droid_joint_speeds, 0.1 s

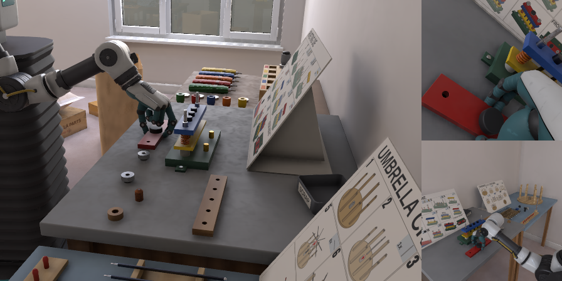R joints 22 5 99 -1 -81 9, 547 -276 815, 0 0 -100, 99 -16 0, 38, tips 15 21 124, 24 74 125, 6 74 125, -10 40 60, -21 39 54. Torso joints 307. Base. Camera 675 -1300 1232, 2 92 -40, 100 -1 3

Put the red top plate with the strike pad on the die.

[0.12, 0.04, 0.18, 0.08, -0.29, -0.04, 0.75, 0.000, 0.000, 0.000, 0.000, 0.000, 0.000, 0.000, 0.000, 0.000, 0.000, 0.000, 0.000, -0.004, 0.010, -0.013, 0.000, 0.000, 0.000, 0.00]
